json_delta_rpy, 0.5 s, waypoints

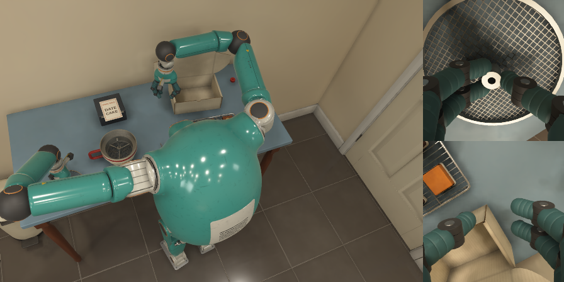R 374 -37 1054, 0 1 -100, 66 75 1, 32, tips 0 -25 146, 12 24 147, -12 24 147. L 286 455 843, 0 0 -100, -85 -53 0, 7, tips 0 13 145, 12 -10 146, -12 -10 146. Base. Camera -442 361 2129, 42 -35 -84, -51 -85 11

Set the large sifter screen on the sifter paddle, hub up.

{"right": {"position": {"x": -0.2, "y": 0.0, "z": -0.1}, "thumb": {"thumb_x": 0.0, "thumb_y": -0.1, "thumb_z": 0.0}, "index": {"index_x": 0.0, "index_y": 0.1, "index_z": -0.1}, "middle": {"middle_x": 0.0, "middle_y": 0.1, "middle_z": -0.1}}, "left": {"position": {"x": -1.5, "y": -16.5, "z": 51.0}, "grip": 0.00, "thumb": {"thumb_x": 0.0, "thumb_y": -11.2, "thumb_z": -4.2}, "index": {"index_x": 0.0, "index_y": 7.3, "index_z": -2.9}, "middle": {"middle_x": 0.0, "middle_y": 9.3, "middle_z": -3.5}}, "base": {"forward": -0.1, "left": -0.1, "turn_left": 0.0}}
